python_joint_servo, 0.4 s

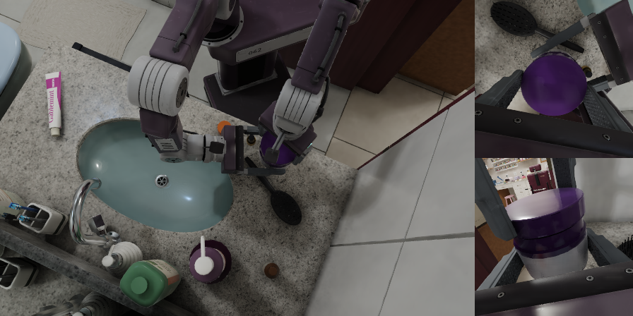R joints 38 66 112 72 78 2, 401 -144 82, 34 92 -21, 94 -35 0, 89. L joints -44 46 67 0 67 162, 400 -147 146, 0 0 -100, -89 -46 0, 93. Torso joints 717. Camera 594 -332 1005, -23 9 -97, 35 94 0
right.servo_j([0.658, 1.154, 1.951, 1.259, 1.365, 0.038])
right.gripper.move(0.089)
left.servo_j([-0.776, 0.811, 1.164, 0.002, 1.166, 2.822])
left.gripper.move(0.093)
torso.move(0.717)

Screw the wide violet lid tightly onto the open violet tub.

right.servo_j([0.658, 1.154, 1.952, 1.258, 1.366, 0.038])
right.gripper.move(0.080)
left.servo_j([-0.776, 0.820, 1.174, 0.002, 1.147, 2.823])
left.gripper.move(0.083)
